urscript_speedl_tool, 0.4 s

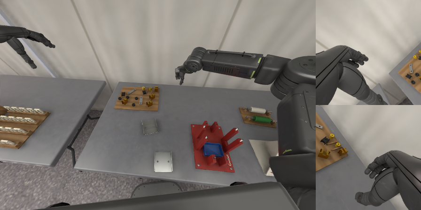R 125 393 516, 0 100 1, -23 -1 97, 39, tips 13 13 104, 17 65 105, 3 65 105, -10 66 103, -23 67 92. L -403 177 377, 7 96 28, -24 29 -93, 81, tips 13 10 103, 18 -89 104, 3 -90 105, -11 -90 102, -24 -88 86. Base. Camera 1405, 0 77 64, 100 0 0

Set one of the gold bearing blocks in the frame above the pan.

speedl(in_tool([0.002, 0.000, -0.001, 0.00, 0.00, 0.00]), a=5) # right
rq_move(130) # right
set_thumb([0.000, 0.000, 0.000]) # right
set_index([0.000, 0.000, 0.000]) # right
set_middle([0.000, 0.000, 0.000]) # right
set_ring([0.000, 0.000, 0.000]) # right
set_little([0.000, 0.000, 0.000]) # right
speedl(in_tool([-0.003, 0.002, 0.000, 0.00, 0.00, 0.00]), a=5) # left
rq_move(0) # left
set_thumb([0.000, 0.000, 0.000]) # left
set_index([0.000, 0.000, 0.000]) # left
set_middle([0.000, 0.000, 0.000]) # left
set_ring([0.000, 0.000, 0.000]) # left
set_little([0.000, 0.000, 0.000]) # left
set_base([0.040, 0.054, 0.487])
